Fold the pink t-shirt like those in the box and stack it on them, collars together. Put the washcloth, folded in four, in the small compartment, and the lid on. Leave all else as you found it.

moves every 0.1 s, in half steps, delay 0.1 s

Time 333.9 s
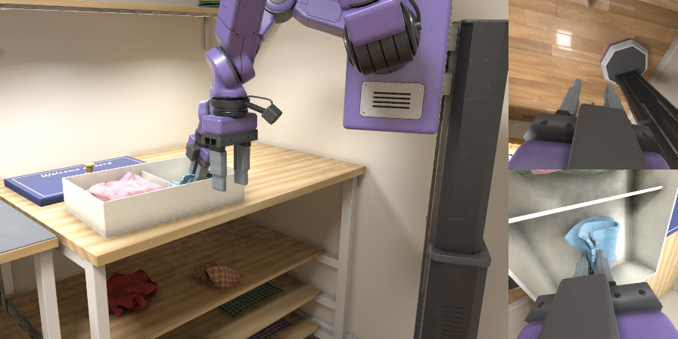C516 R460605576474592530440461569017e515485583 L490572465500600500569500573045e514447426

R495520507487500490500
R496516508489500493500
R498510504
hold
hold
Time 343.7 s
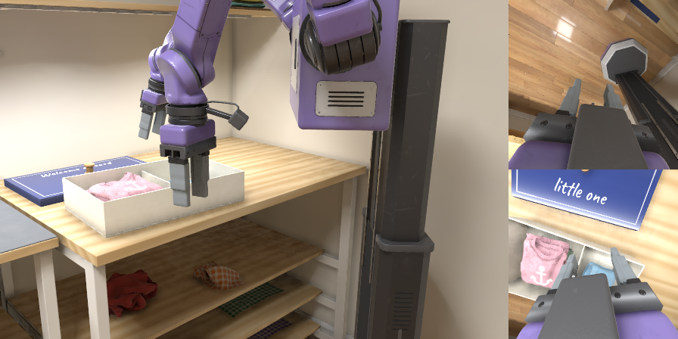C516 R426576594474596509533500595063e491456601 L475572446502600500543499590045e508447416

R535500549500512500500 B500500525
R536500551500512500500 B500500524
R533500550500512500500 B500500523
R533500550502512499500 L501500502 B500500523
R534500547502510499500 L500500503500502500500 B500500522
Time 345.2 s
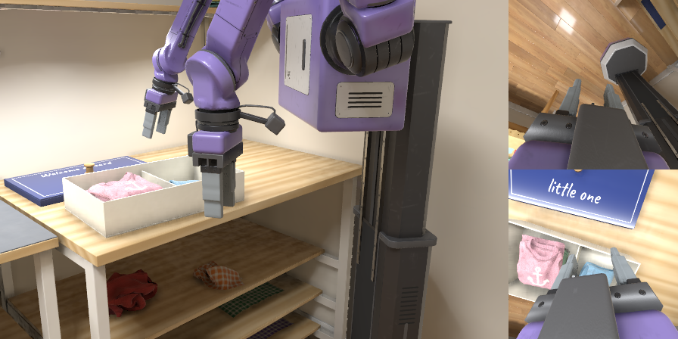C516 R428576597474596509535500594063e485451596 L488572434501600500528500596045e526447410

R509500514 L496500508500502503500
R508500509 L497500505
R505498506500502500500 L498500504
hold
hold
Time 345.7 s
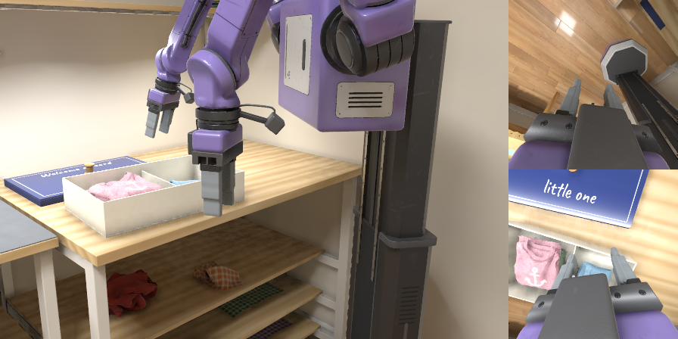C516 R430576599474596510537501593063e486450596 L487572435500600500529500596045e526447411

hold
R498500501
R488500502500502500500
R476500502
R458500503501506502500
R444500504503506503500
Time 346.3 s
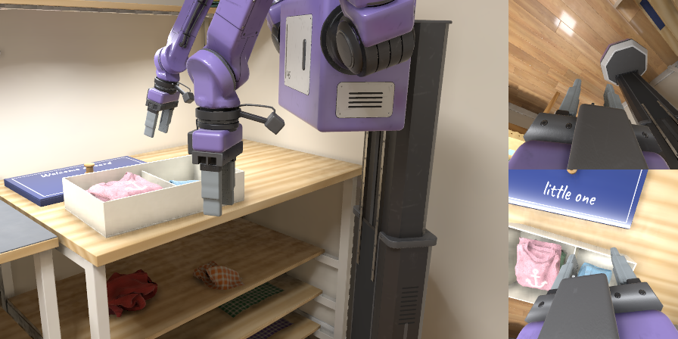C516 R429575600474596510538500593063e486451597 L487572435500600500530500596045e526447411

R428502510503510503500
R416502511502510506497
R409504515502512506500e462542510
R406504515502512506500
R405506516501510504500
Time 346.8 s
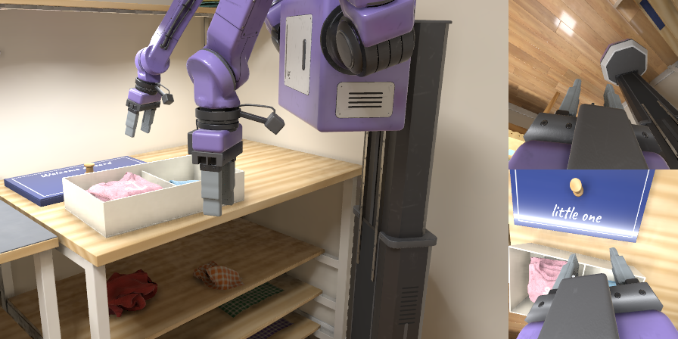C516 R413576602473595513544500590060e479457598 L487572435500600500530500596045e526447411

R406506517501508504500
R407508519503508503500
R410508519503508503500
R419508517
R429508517500504503500
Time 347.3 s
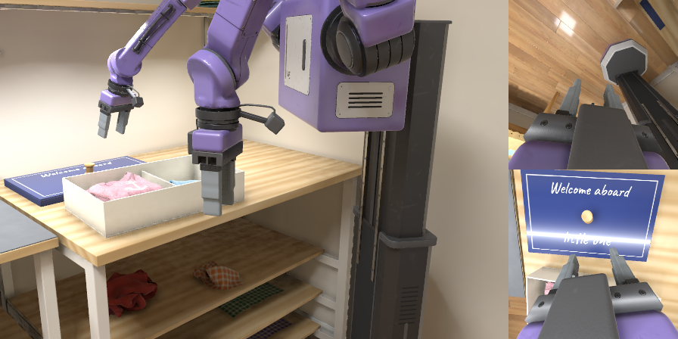C516 R395577605472595516550500587060e470468599 L487572435500600500530500596045e526447411

R445506514
R459504510501502502500
R477502506501502502500
R488500502
hold
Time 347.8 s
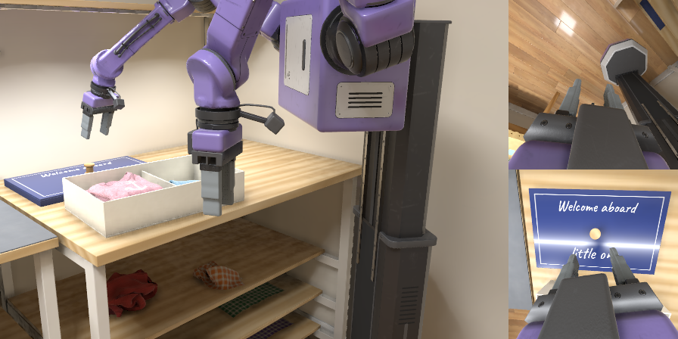C516 R382579608472594518552500585060e465477598 L487572435500600500530500596045e526447411

hold
hold
hold
R500510500e502512506 L500510500e498510501
R500526500e502528506 L500526500e498526501
R500546500e501546504 L500546500e496542501
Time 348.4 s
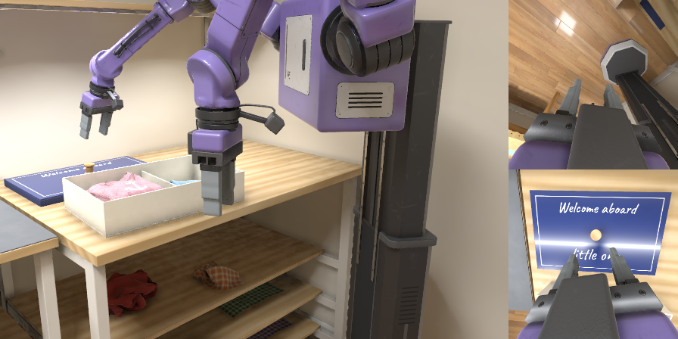C516 R381579608471594518553500585060e465478598 L487572435500600500530500596045e526447411

R500558500e498554501 L500558500e491552502
R500564500e496558498 L500562500e488554504
R500558500e499554498 L500558500e493552504
R500544500e503546500 L500544500e509550498
R500524500e505530503 L500524500e516536495
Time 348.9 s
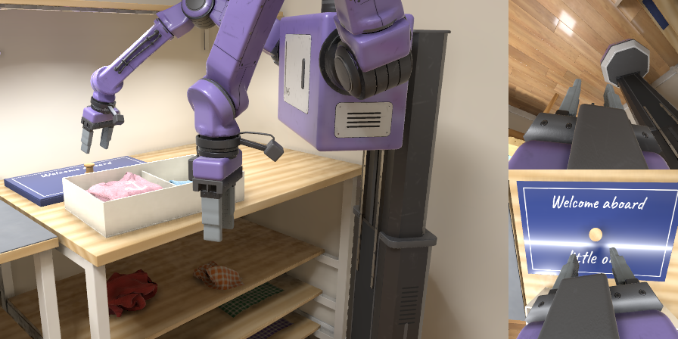C516 R381591608471594518553500585060e464489599 L487584435500600500529500596045e524457412

hold
hold
hold
hold
hold
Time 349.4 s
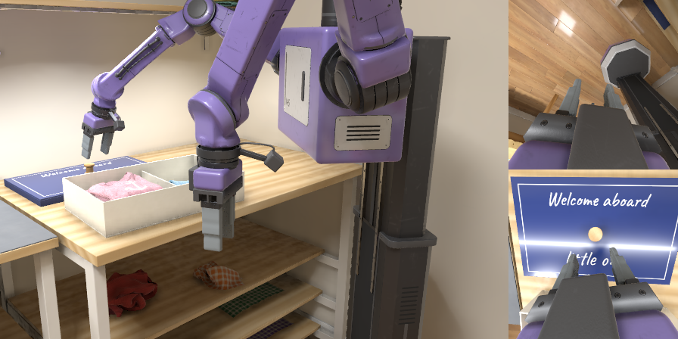C516 R381594608471594518553500585060e465493599 L487587435500600500530500596045e526461411

R498502504
R495504509
R490510516
R484516521500502500497
R482524525
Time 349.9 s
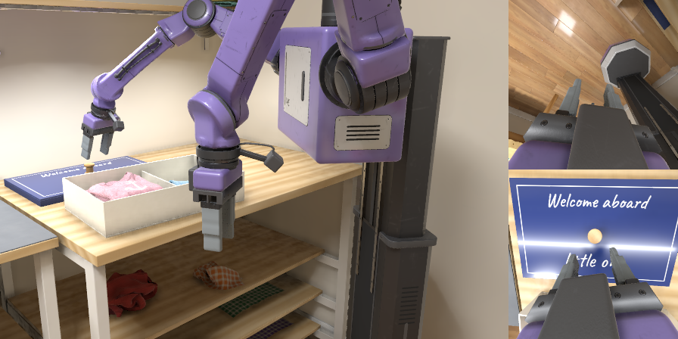C516 R380595609471594518552500585060e465494600 L487587435500600500530500596045e526461411

R479528528501504502500
R479532528
R478536523501504502497
R481540521
R483542517
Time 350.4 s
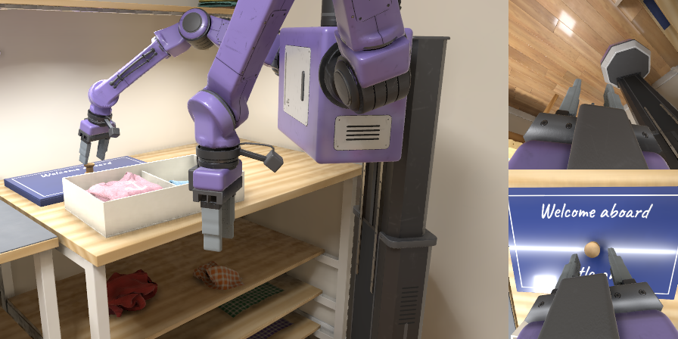C516 R376601614472594519554500584054e462503600 L487587435500600500530500596045e526461411

R486540511
R488536507
R493528504
R494520502498500501497
R498512501
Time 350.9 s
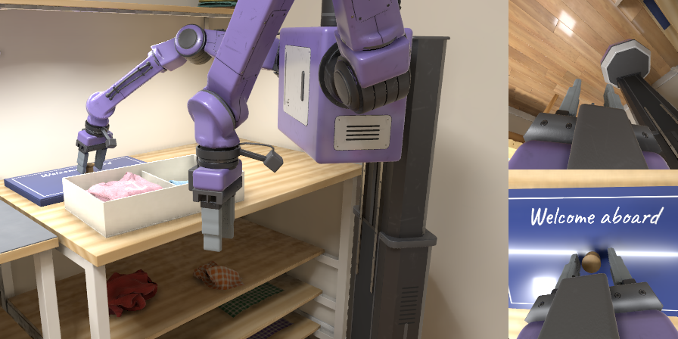C516 R373609617472594519555499583054e459513598 L487587435500600500530500596045e526461411

hold
hold
hold
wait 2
R500504500500500500489
R500504500500500500482
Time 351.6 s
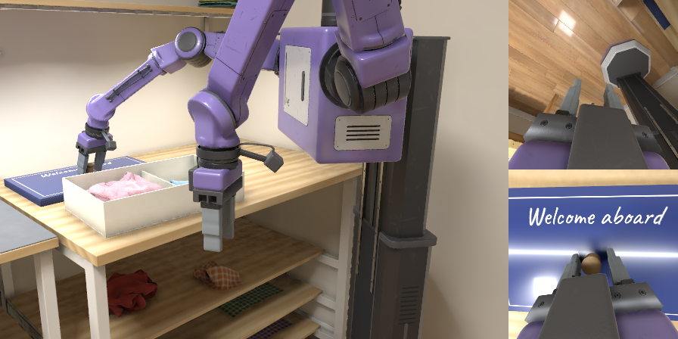C516 R372610617471594519555500584051e459514598 L487587435500600500530500596045e526461411

hold
hold
R498504501500500500486
hold
hold
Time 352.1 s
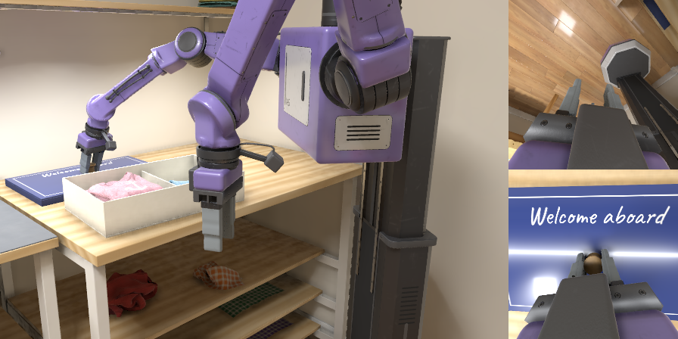C516 R372610617471594519555500584031e459514598 L487587435500600500530500596045e526461411

hold
R498504501500500500490
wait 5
R498498501
R500488500
R500476500
R502460499
R504448499
R505438496
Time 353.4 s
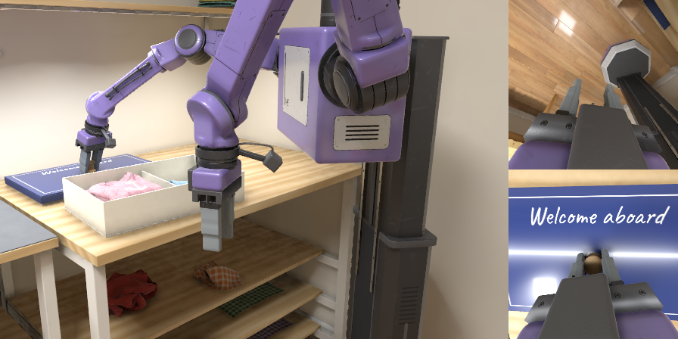C516 R372608617471594519555500584031e459511598 L487587436500600500530500596045e526462411

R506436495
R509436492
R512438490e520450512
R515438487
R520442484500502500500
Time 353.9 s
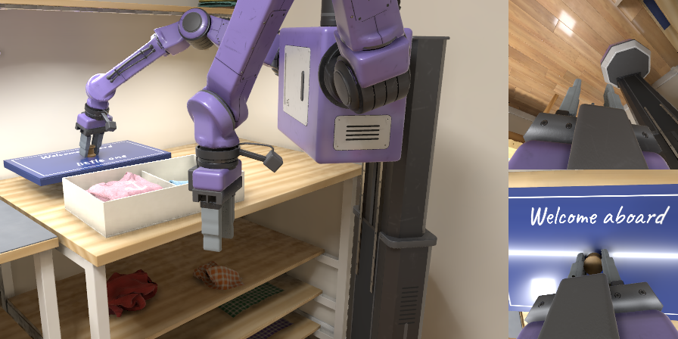C516 R374594616471594519555500584031e463501600 L487587435500600500530500596045e526462411

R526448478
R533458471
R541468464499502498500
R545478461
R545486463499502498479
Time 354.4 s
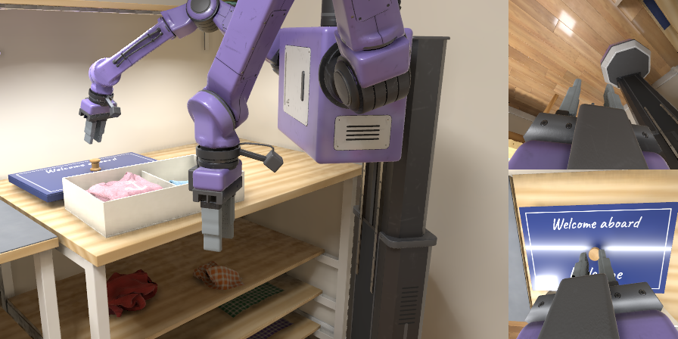C516 R379584612471594519556500583021e468489600 L487587435500600500530500596045e526462411

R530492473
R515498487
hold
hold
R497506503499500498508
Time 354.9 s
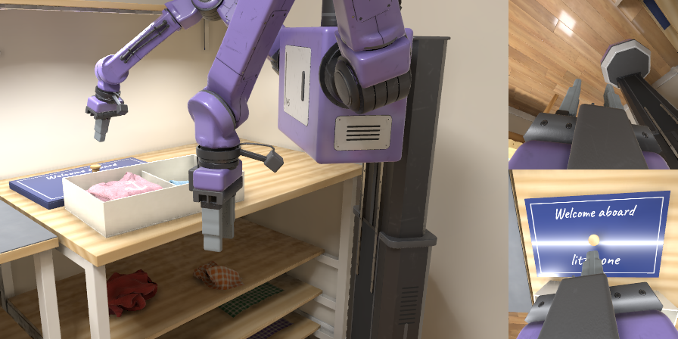C516 R386582606471594519556500583000e470483599 L487587435500600500530500596045e526462411

R495512504497498497518
R494520508496498495500
R490530510495496491517
R486538511494496489500
R485546513493496488518
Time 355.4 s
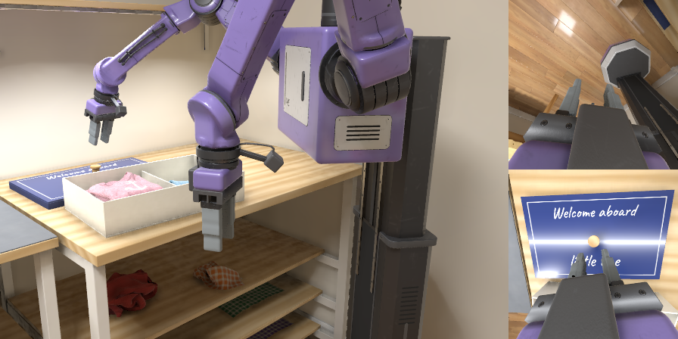C516 R385585607474595517556500583035e469486600 L487587435500600500530500596045e526462411

R486548511491496486500
R488550510491496486500
R489552509492496491500
R489554509
R491552508499498498500
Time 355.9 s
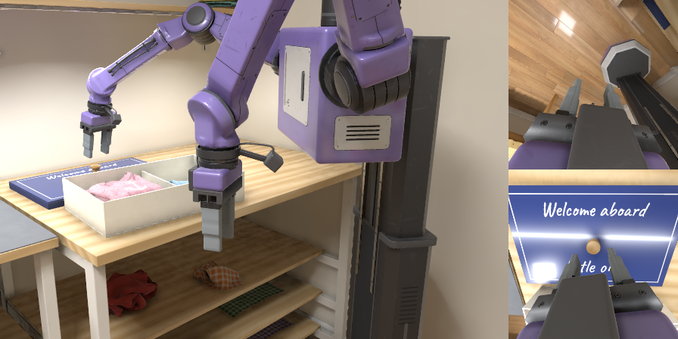C516 R382595609483598511553500585053e464500601 L487587435500600500530500596045e526462411

R491552505500498500497
R493546504500500500500
R494542505
R495532504
R498524501
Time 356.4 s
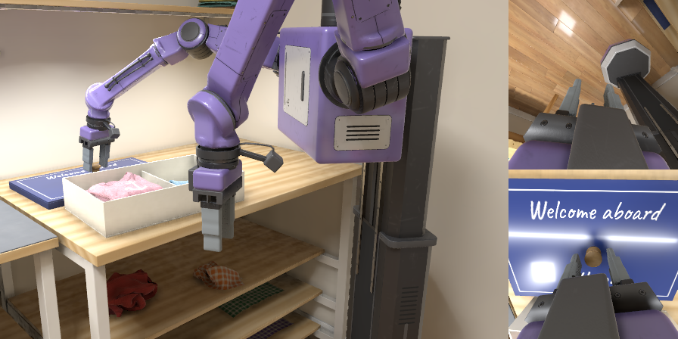C516 R380606611484598510552500585050e460509600 L487587435500600500530500596045e526462411

R499514498
hold
hold
R500500500
hold
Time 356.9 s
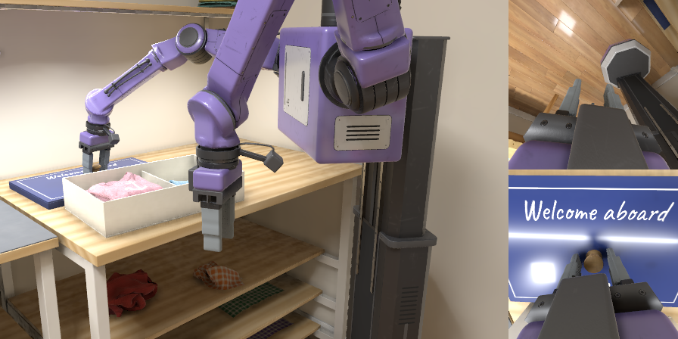C516 R379609611484598510553500585050e460512599 L487587435500600500530500596045e526462411

R501500502500500500494
R498502501
R497504503500500500493
R497508503
R498508501
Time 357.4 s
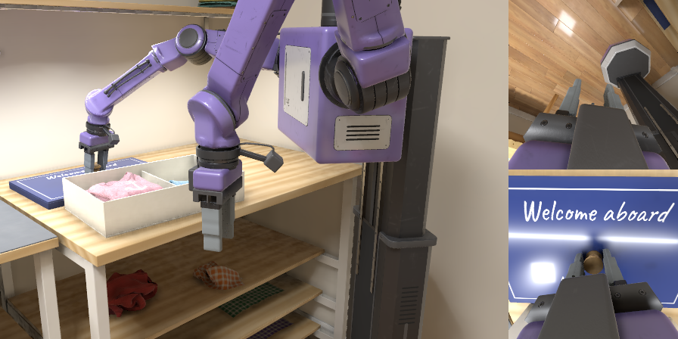C516 R379610611484598510552500585037e460512599 L487587435500600500530500596045e526462411

hold
hold
hold
R500500500500500500494
hold
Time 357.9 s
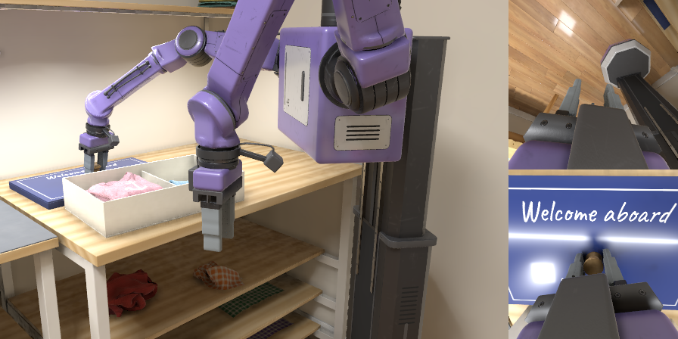C516 R379611611484598510552500585035e459513599 L487587435500600500530500596045e526462411

hold
hold
R500500500500500500490
R500500500500500500490
R500500500500500500490
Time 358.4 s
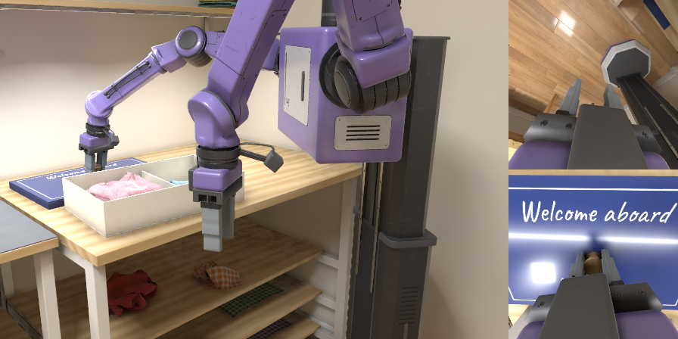C516 R379611611484598510553500585031e459514599 L487587435500600500530500596045e526462411

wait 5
R500498500
R500496500
R500494500
R500490500
R502488499
R502486499
R500486500
R500486500
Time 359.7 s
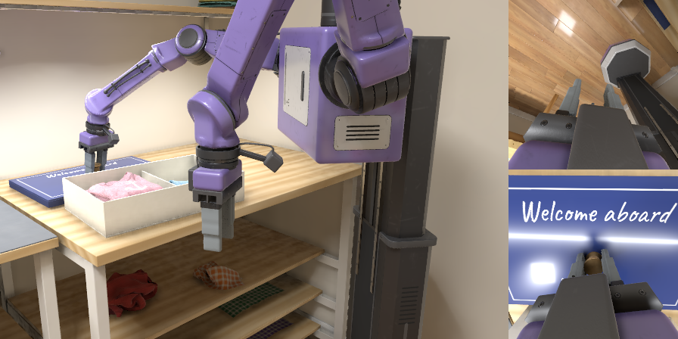C516 R379609611484598510552500585031e460512599 L487587435500600500530500596045e526462411

R500488500
hold
R500494500
hold
hold
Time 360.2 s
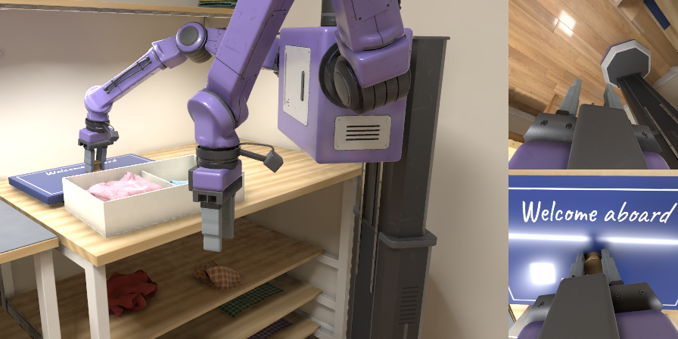C516 R379607611484598510552500585031e460511599 L487587435500600500530500596045e526462411

hold
R502494499
R502490499
R502484499
R500480500
R500476500
R500472500e506484508
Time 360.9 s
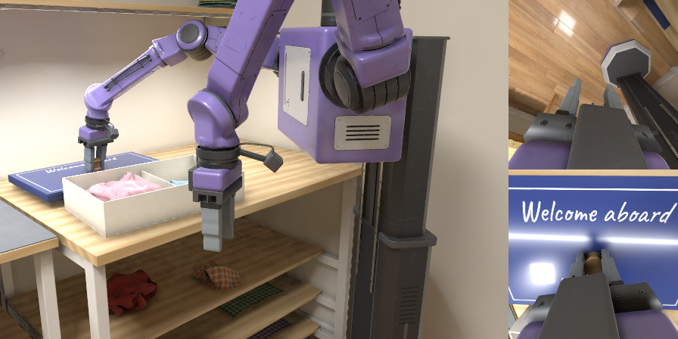C516 R379605611484598510552500585031e460509599 L487587435500600500530500596045e526462411

R500468500e509484511
R502468499
R500466500
R500468500
R502468499
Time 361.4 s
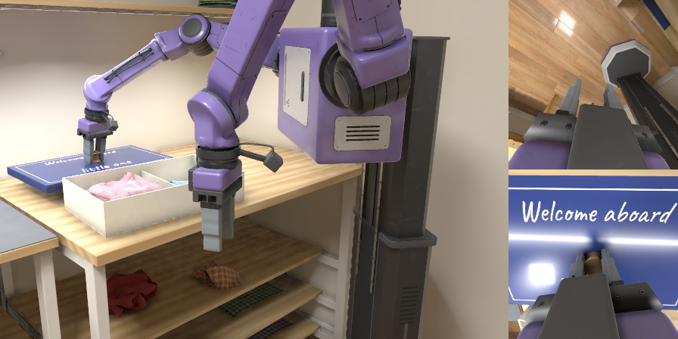C516 R379599611484598510552500585031e462506601 L487587435500600500530500596045e526462411

R503468500
R503468497
R503468497
R503468495
R506468495
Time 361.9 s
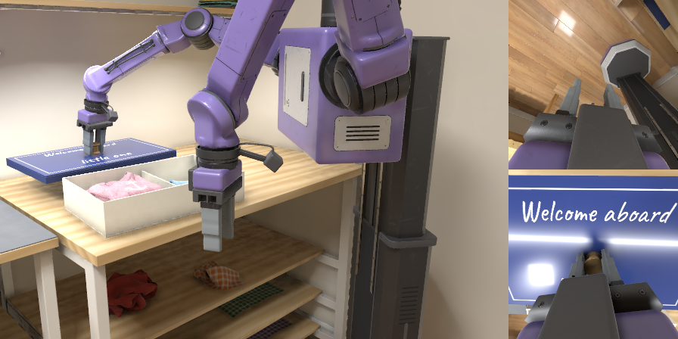C516 R379592611484598510553500585031e463501602 L487587435500600500530500596045e526462411

R506470495
R506476495
R503480497
R502486496
hold
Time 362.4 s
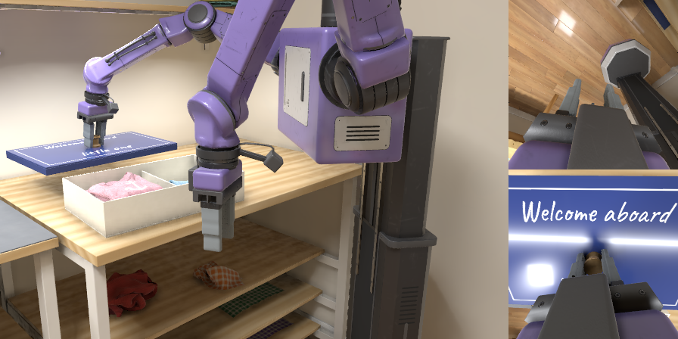C516 R380587610484598510552500585031e465497602 L487587435500600500530500596045e526462411

hold
hold
R505498496
R508496494
R512496490
R518494488
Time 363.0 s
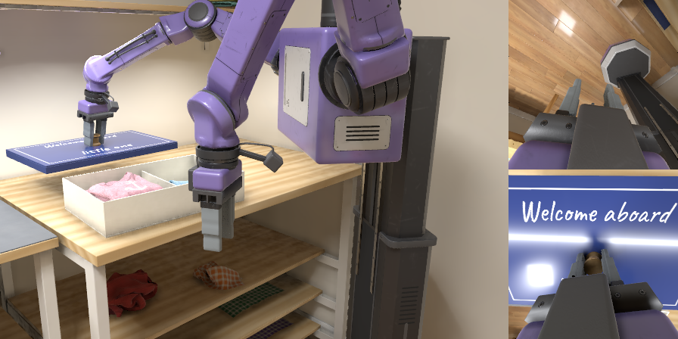C516 R381586609484598510552500585031e465496602 L487587435500600500530500596045e526462411

R522494482
R526494478500502500500
R528492477
R528494477
R529494476
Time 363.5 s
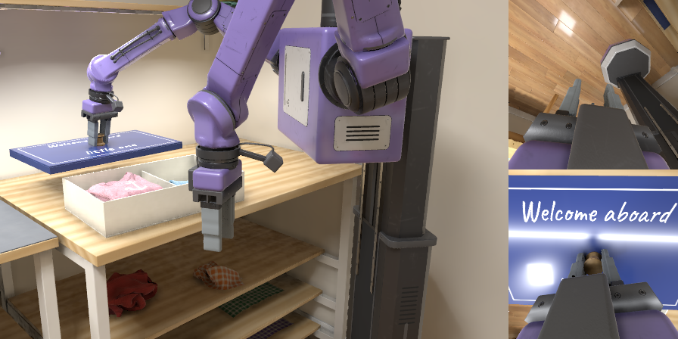C516 R385585606484598510553500585031e468491603 L487587435500600500530500596045e526462411

R528496477499502498500
R528496477e513480503
R528498477e513480503
R529498476500502500500e513478500
R529498476e512478496
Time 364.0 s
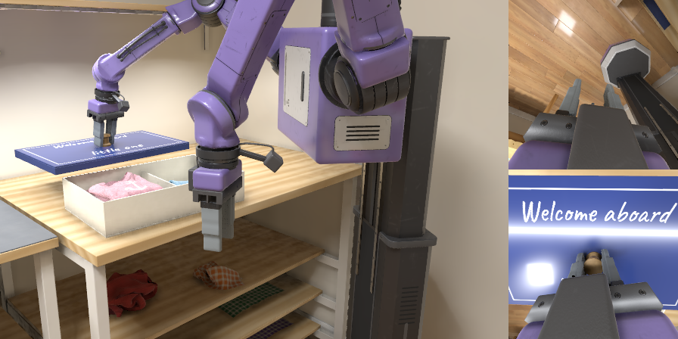C516 R390584601484598510554500584031e471486603 L487587435500600500530500596045e526462411

R528498474e511480494
R527498476
R528500477
R528500477500502500500
R529500476
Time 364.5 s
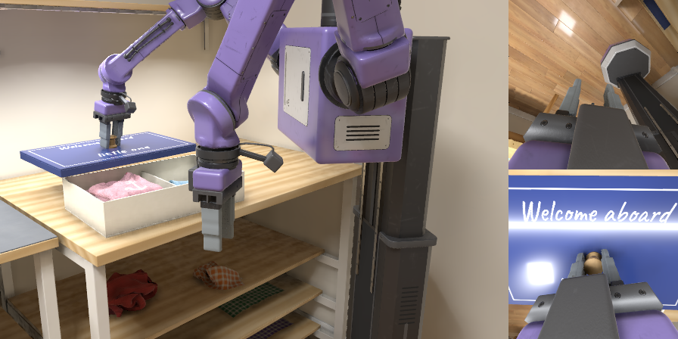C516 R397584596484598510555500584031e473481602 L487587435500600500530500596045e526462411

R529498476
R528498474
R528498477
R528498477500502500500
R528498477
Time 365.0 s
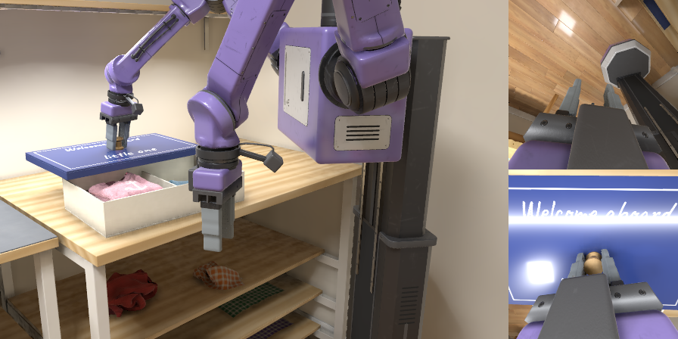C516 R403584591484598510555500583031e475477599 L487587435500600500530500596045e526462411

R527498476
R528498474
R529500476e508486491
R528498477500502500500e508486491
R528500477
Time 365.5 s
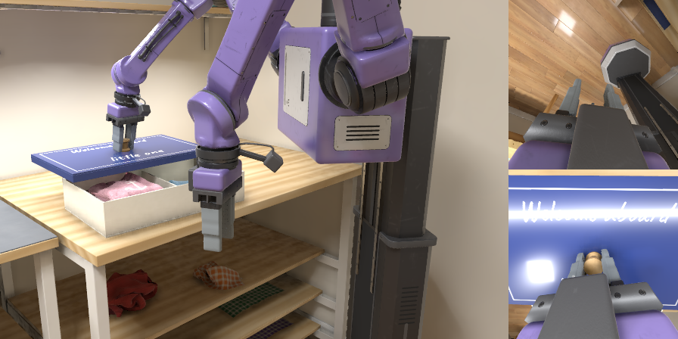C516 R409584586484598511556500583031e477473596 L487587435500600500530500596045e526462411

R528498477
R527498476499502498500
R529498476
R529500476
R529500476500502500500
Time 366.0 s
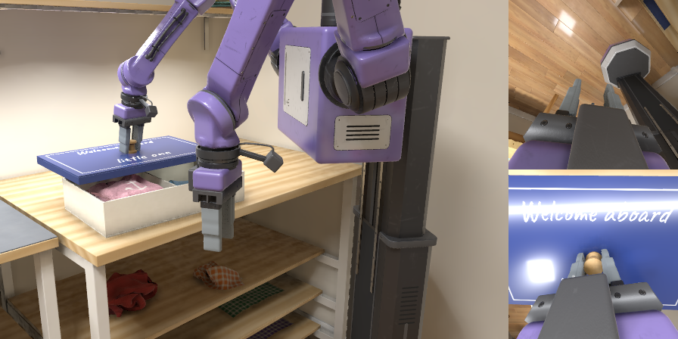C516 R415584581485598511557500582031e479470593 L487587435500600500530500596045e526461411

R527500476
R527498476
R527498476
R529498476
R528498477500502500500e509488482
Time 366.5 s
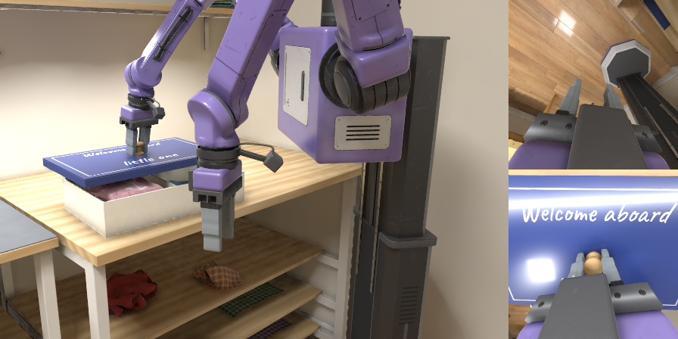C516 R421584576485598511558500581031e480466588 L487587435500600500530500596045e526461411

R528500477e507488484
R528500477e507490484
R528500477e508488481
R529500476500502500500e508488478
R528502477e507490477
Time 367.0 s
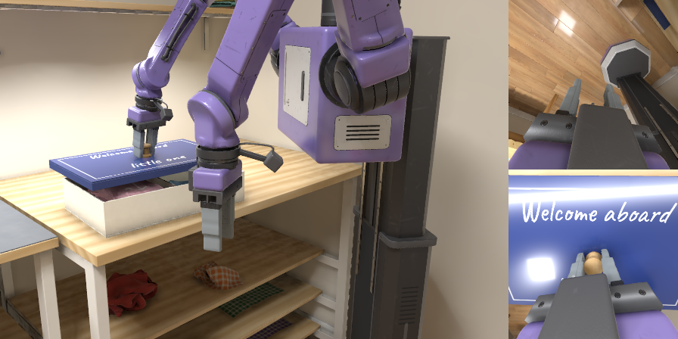C516 R427585571485598511559500581031e482464584 L487587435500600500530500596045e526461411

R528506477
R526510478
R523512481
R520512484
R515510487
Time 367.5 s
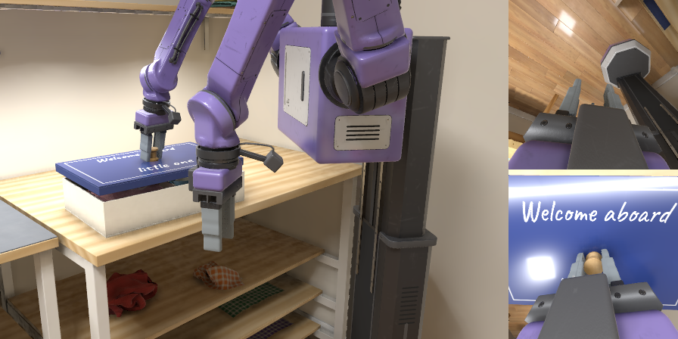C516 R433586566485598511560500580031e483462579 L487587435500600500530500596045e526461411

R511506491
R506504495
R503502497500502500500
hold
R500498500
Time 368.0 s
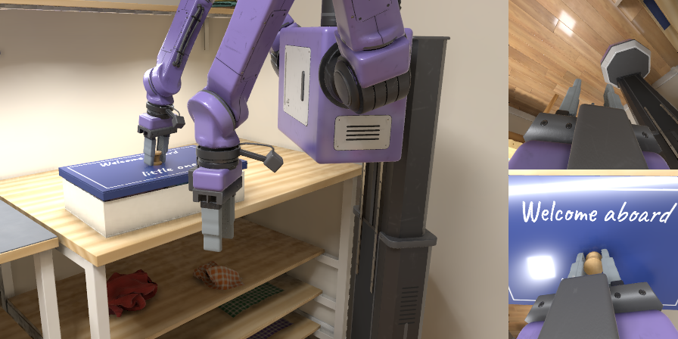C516 R435588564485598511560500580031e483462576 L487587435500600500530500596045e526461411

hold
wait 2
R500500497
R500502497
R499504496
R497506497
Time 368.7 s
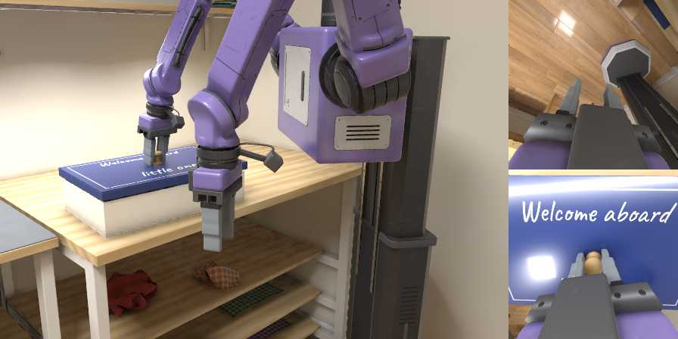C516 R435588564485598512560500580031e483462575 L487587435500600500530500596045e526462411

hold
hold
hold
R502500499
hold
hold
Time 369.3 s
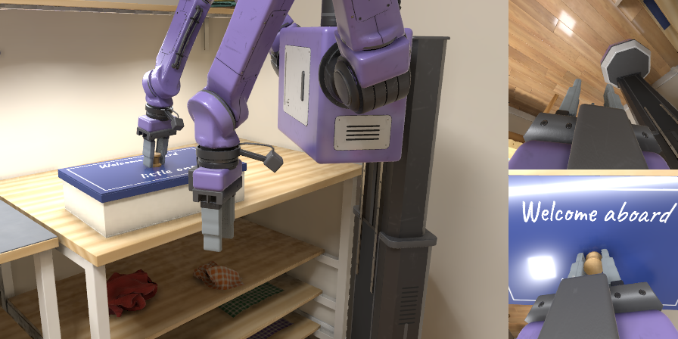C516 R435589564485598512560500580031e482462574 L487587435500600500530500596045e526461411

hold
R501500502
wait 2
R501500502
R500502500
hold
R500504500
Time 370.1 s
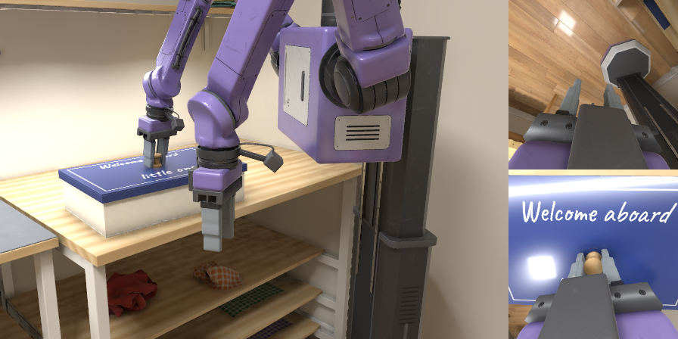C516 R435589564485598512560500580031e481462574 L487587435500600500530500596045e526461411

R500504500
R500504500
R500504500
R500504500
R500504500
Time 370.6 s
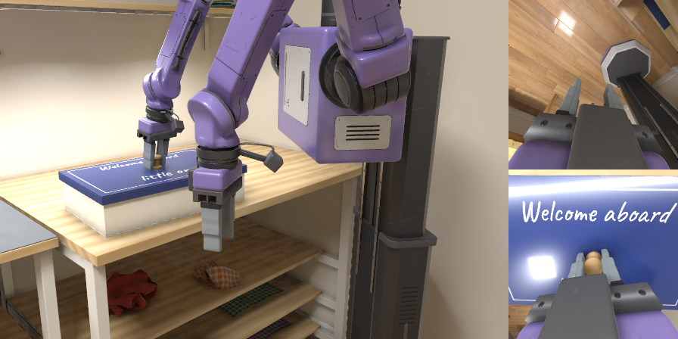C516 R435590564485598512560500580031e481463573 L487587435500600500530500596045e526461411

R500504500
hold
hold
hold
R502502499
R502504499
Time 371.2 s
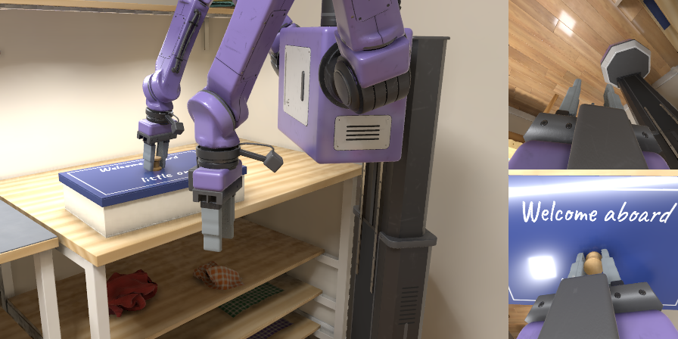C516 R435591564485598512560500580031e480463573 L487587435500600500530500596045e526461411

hold
R500504500
R500504500
R500506500
R500504500
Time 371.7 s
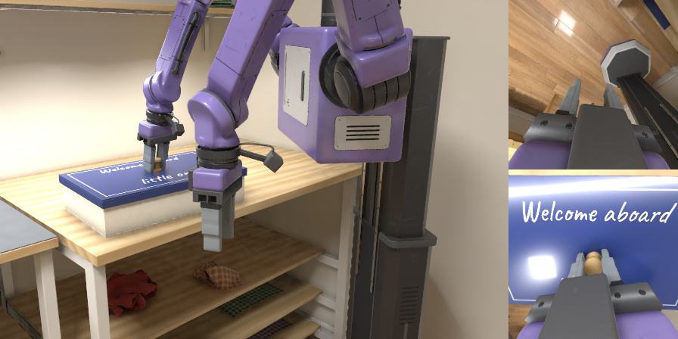C516 R435592564485598512560500580031e479464572 L487587435500600500530500596045e526462411

R500504500
R501504502
R501504502
R501504502
R502506499
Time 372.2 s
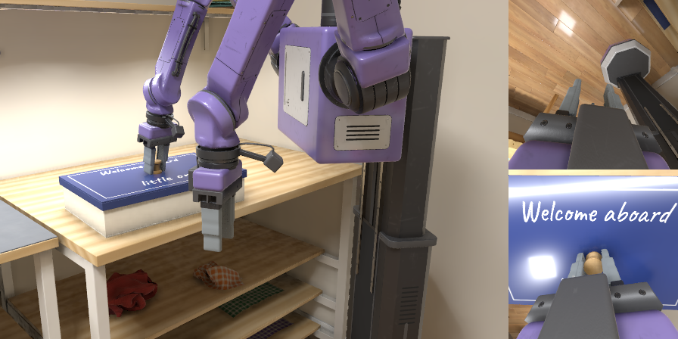C516 R435594564485598512560500580031e478465571 L487587435500600500530500596045e526461411

hold
R500506500
hold
hold
R498508501
